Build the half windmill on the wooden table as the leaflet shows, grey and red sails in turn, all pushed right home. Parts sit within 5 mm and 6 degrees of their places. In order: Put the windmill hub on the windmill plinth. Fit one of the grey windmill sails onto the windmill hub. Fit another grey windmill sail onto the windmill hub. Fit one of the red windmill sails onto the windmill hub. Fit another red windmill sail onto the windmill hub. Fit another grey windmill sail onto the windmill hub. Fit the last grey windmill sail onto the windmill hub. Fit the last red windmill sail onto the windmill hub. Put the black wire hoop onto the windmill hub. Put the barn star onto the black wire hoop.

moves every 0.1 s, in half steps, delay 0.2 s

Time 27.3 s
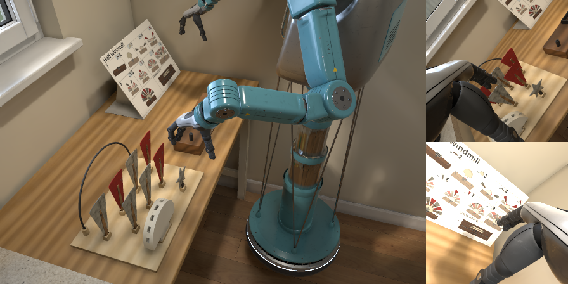C541 R480657603500600500418500557096t515488623i521606624m504606625e567593617 L489656426500600500582500443096t515512623i521394624m504394625e572625430

hold
R500502498
R505508490498498498500
R512516477496494498500
R519526461492490495500e510528497
R526536448489488493500e515542493
R533542432487484493500e519550489
R542544423485482493500e525558488
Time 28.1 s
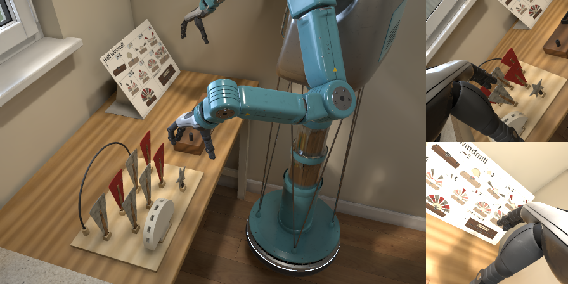C541 R484662595504600495414506551096t515488623i521606624m504606625e568598616 L489656426500600500582500443096t515512623i521394624m504394625e572625430

R549542416481480492500e531564486
R553540412479480492500e538570481
R557534412478480494500e544574477
R561528417476482496500e554576472
R562522425476484498500e563576469
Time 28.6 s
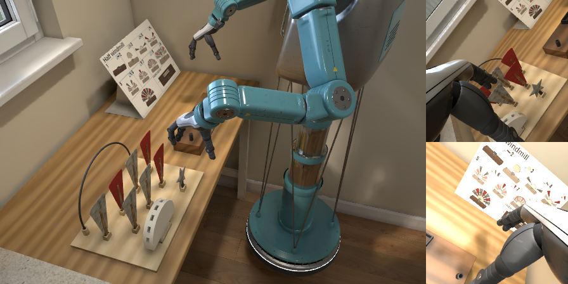C541 R495672575512597481408518535096t515488623i521606624m504606625e577616612 L489656426500600500582500443096t515512623i521394624m504394625e572625430

R563516437478486500500e569574463
R564512451480490502500e577570460
R565510467482494503500e584564456
R566512481484498503500e588556453
R566514497488500503500e592548451
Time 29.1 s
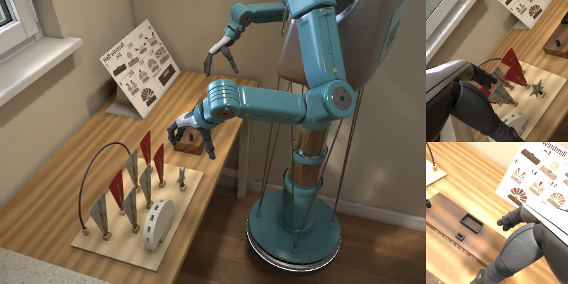C541 R512677557515592463404523519096t515488623i521606624m504606625e597635602 L489656426500600500582500443096t515512623i521394624m504394625e572625430

R569516512492504501500e594540449
R574518524496506500500e594530449
R578522530500508498500e592522451
R579524536502508496500e588512453
R581524539504508494500e582506454
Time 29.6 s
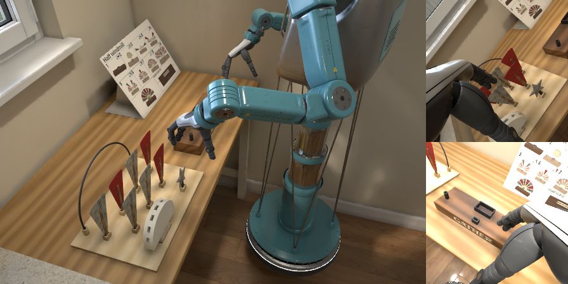C541 R531680559512589455405523519096t515488623i521606624m504606625e622644588 L489656426500600500582500443096t515512623i521394624m504394625e572625430

R579522538507506492500e576498458
R577520536509506491500e567494463
R572516534509504491500e559492469
R564514531509504491500e550490474
R554512524509504493500e540490479
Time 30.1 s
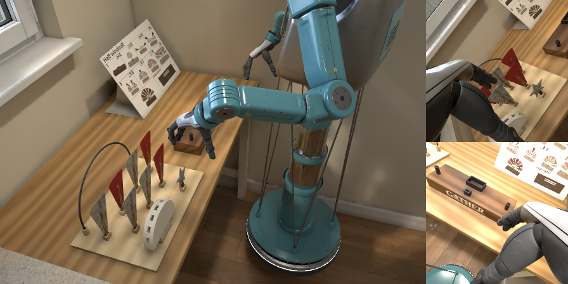C541 R552686569514590459407527527096t515488623i521606624m504606625e642644578 L489656426500600500582500443096t515512623i521394624m504394625e572625430

R541508517506502494500e529492484
R527504512504500496500e517496489
R511502507502500496500
R504502502
hold
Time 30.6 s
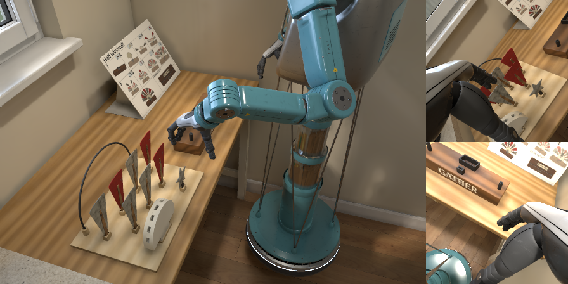C541 R564688574518591464410530531096t515488623i521606624m504606625e649642574 L489656426500600500582500443096t515512623i521394624m504394625e572625430

hold
B497500498
B486501491
B470503480
B457505472
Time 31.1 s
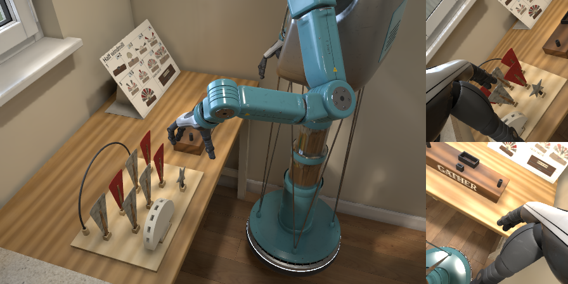C541 R566689574518591463410531532096t515488623i521606624m504606625e651642572 L489657426500600500582500442096t515512623i521394624m504394625e573625428

B450506467
B450506467
B456505471
B469503479
B485502490
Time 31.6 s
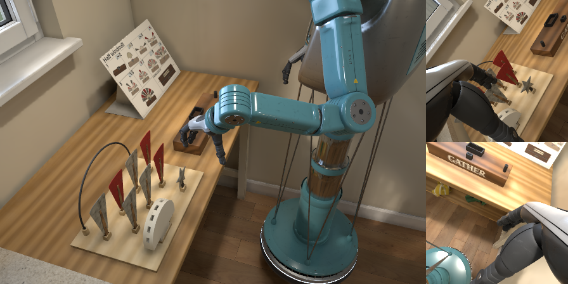C541 R591688559514591462414530542096t515488623i521606624m504606625e675642548 L497656421500600500575500433096t515512623i521394624m504394625e581625415

hold
hold
hold
hold
hold
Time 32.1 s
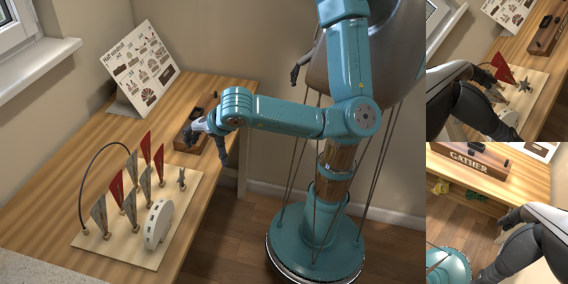C541 R594689557513591462415530543096t515488623i521606624m504606625e678642545 L498657422500600500573500432096t515512623i521394624m504394625e582625413

hold
R498500500
hold
hold
L490506497498496500500t500499500i500501500m500501500
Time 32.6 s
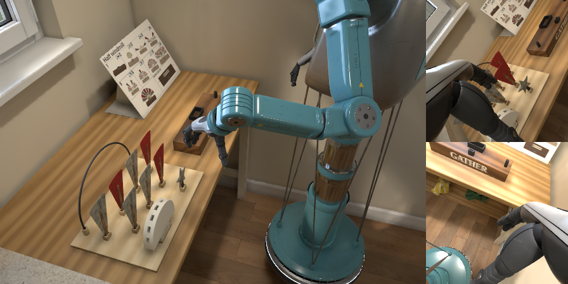C541 R594688557513591462415530543096t515488623i521606624m504606625e678642545 L498656421500600500573500432096t515512623i521394624m504394625e582625413

L476516494496492502500t500494501i500506501m500507500
L453530489492486505500t500489501i500511501m500512500
L437544484488480507500t500485501i500514501m500512500
L427550481487476509500t500487500i500512500m500512500
L422554479485472509500t500488500i500511500m500512500
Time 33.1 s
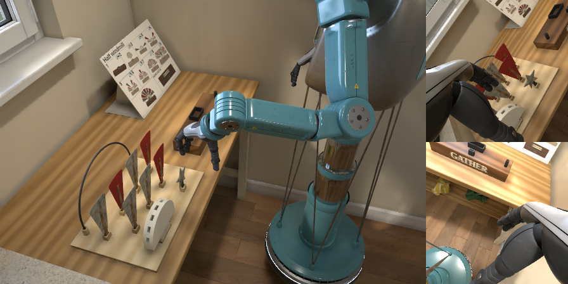C541 R594688557513591462415530543096t515488623i521606624m504606625e678642544 L489663419497600495580499440080t515501624i521406626m504405625e577627414

L422558479485472509500t500498500i500500499m500501500
L424560477485472509500t500490500i500505500m500503500
L428564477487474509500t500496500m500505500
L434566478487478509500t500495500m500503500
L451566481488484507500t501488498i500510499m500506499
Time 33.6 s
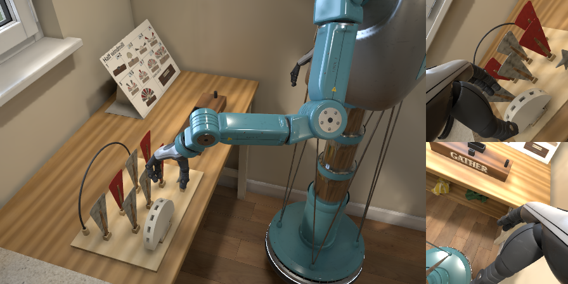C541 R594688557513591462415530543096t515488623i521606624m504606625e678642544 L469678412494598482592499461056t515487625i521417625m504415625e563631421

L467560486492490505500t500499500i500501500m500501500
L484544493t500504500m500501500
L494530498498498502500
hold
hold
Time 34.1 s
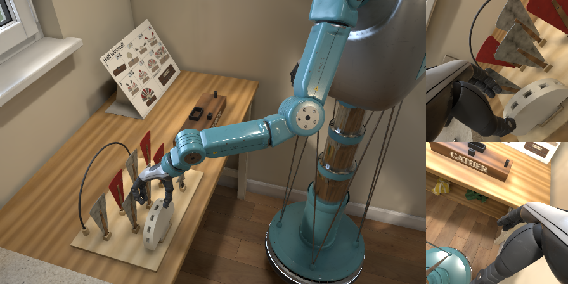C541 R594688557513591462415530543096t515488623i521606624m504606625e678642544 L461692409492597476595500469053t515486624i521419626m504418625e555632427

hold
L500514500t500495500i500505500m500505500
L500530502
L500544502t500495500i500505500m500505500
L500550502t500496500i500505500m500505500
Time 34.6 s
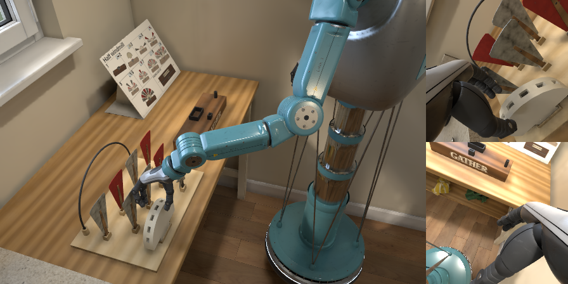C541 R594688557513591462415530543096t515488623i521606624m504606625e678642544 L461695409492597475595500470047t515484624i521423626m504422625e555633428

L498542500t500496500i500506500m500505500
L500528500t500496500i500506500m500505500
L500512500t500496500i500506500m500505500
Lt499496500i500506500m500505500
L500500500t499496500i500506500m500505500
